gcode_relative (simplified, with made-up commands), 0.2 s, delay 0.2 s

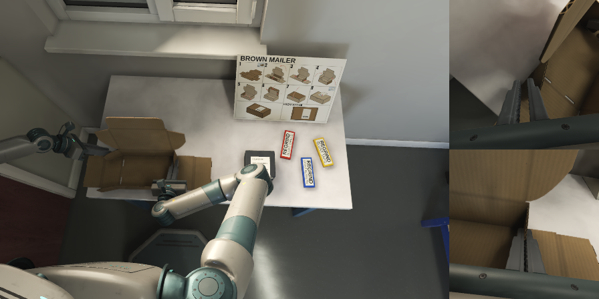R 508 -46 828, 86 2 -52, 2 -100 0, 2. L 542 245 841, 14 -54 -83, -63 -70 34, 13. Base. Camera 177 -262 1969, 33 1 -94, 4 -100 0

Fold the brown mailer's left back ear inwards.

T1 G91 G1 X0.0 Y0.0 Z0.0 A0.0 B0.0 C0.0 S0.1
T2 G91 G1 X-12.7 Y-22.4 Z0.5 A2.4 B2.3 C7.0 S13.4
